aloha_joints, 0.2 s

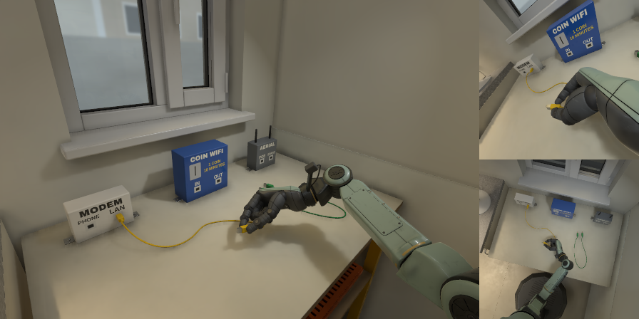R joints 14 -2 102 58 -79 10, 520 132 59, -16 87 -46, 98 7 -19, 1, tips 20 42 148, 22 70 150, 8 54 76, -13 51 67. Torso joints 643. Base. Camera 102 434 472, 77 -49 -40, -53 -85 3
[0.240, -0.041, 1.787, 1.004, -1.383, 0.173, 0.01, 0.020, 0.042, 0.148, 0.022, 0.070, 0.150, 0.008, 0.054, 0.076, -0.013, 0.051, 0.067, 0.643, 0.000, 0.000, 0.000]

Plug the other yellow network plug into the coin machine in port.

[0.243, -0.072, 1.806, 1.010, -1.330, 0.313, 0.00, 0.022, 0.049, 0.146, 0.023, 0.064, 0.148, 0.008, 0.054, 0.076, -0.013, 0.052, 0.068, 0.643, 0.000, 0.000, 0.000]
